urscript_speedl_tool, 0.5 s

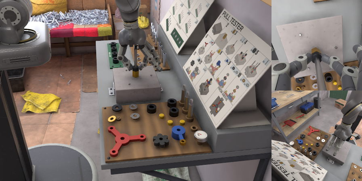R -4 600 1110, 9 100 3, 99 -9 -8, 20, tips 0 -23 176, 30 96 176, 0 20 178, -30 103 173. Camera 716, 0 55 84, 100 0 0

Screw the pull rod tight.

speedl(in_tool([0.000, 0.000, 0.000, -0.06, -0.17, 1.96]), a=5)
rq_move(246)
set_thumb([0.000, 0.000, 0.000])
set_index([0.000, 0.000, 0.000])
set_middle([0.000, 0.000, 0.000])
set_ring([0.000, 0.000, 0.000])
